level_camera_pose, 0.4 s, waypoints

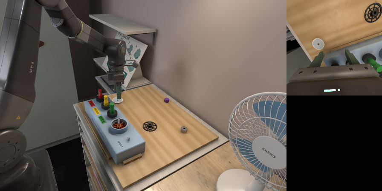R -106 466 784, 0 100 -1, 29 -1 -96, 72. Base. Camera 1464, 2 52 85, 100 -5 0
R474617446500600499529499404072 B500500500

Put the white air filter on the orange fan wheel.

R471629465500600500529500404072
